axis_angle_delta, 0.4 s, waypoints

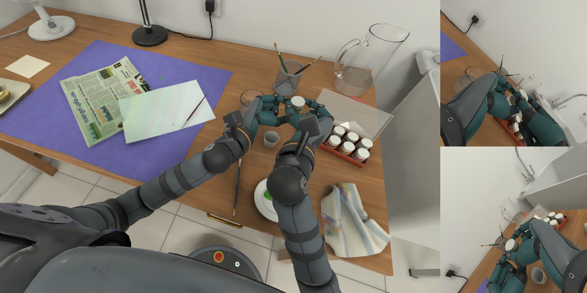R 482 -43 942, 86 46 -22, 47 -88 -4, 14, tips 14 28 124, 18 67 126, 7 45 63, -10 43 56, -22 42 51. L 483 -33 923, 47 -88 -6, -88 -47 0, 13, tips 13 -29 124, 16 -68 126, 7 -45 63, -10 -43 56, -22 -42 51. Camera 118 23 1280, 50 17 -85, 32 -95 0

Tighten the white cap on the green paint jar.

right position: -0.1 0.1 0.1; rotation: 0.81 -0.36 0.46 0.2; gripper: 0.0; thumb: 0.5 1.6 -0.4; index: 0.0 -2.0 -0.7; middle: 0.0 0.0 0.0; ring: 0.0 0.0 0.0; little: 0.0 0.0 0.1
left position: 0.0 -0.1 -0.1; rotation: -0.17 0.53 0.83 0.3; gripper: 1.9; thumb: 0.0 0.7 0.0; index: 0.0 -0.6 0.0; middle: 0.0 0.0 0.2; ring: 0.0 0.1 0.2; little: 0.1 0.1 0.1
